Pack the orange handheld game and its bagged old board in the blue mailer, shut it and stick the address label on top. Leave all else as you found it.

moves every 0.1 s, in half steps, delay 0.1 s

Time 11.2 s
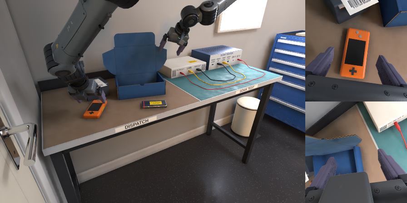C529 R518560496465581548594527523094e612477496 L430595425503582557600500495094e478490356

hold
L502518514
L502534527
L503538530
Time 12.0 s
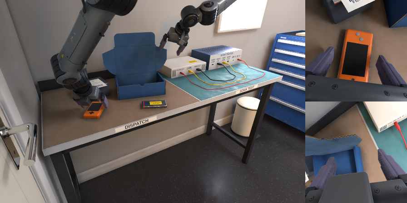C529 R518560496465581548594527523094e612477496 L431605430503582557600500495094e474495364

L500506500
L500502500
L500502500
L500502500
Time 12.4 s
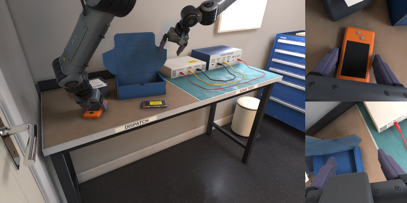C529 R518560495465581547594527523094e612477496 L431607430503582557600500496068e474495364

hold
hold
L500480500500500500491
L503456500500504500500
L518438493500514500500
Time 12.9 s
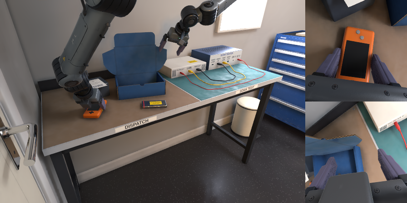C529 R518560496465581547594527523094e612477496 L431604430503582557600500495068e476494362

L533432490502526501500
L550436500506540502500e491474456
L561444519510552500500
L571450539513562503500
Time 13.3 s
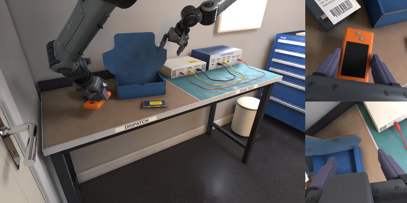C529 R518560495465581547594527523094e612477496 L440590429515581556596502471059e475488353

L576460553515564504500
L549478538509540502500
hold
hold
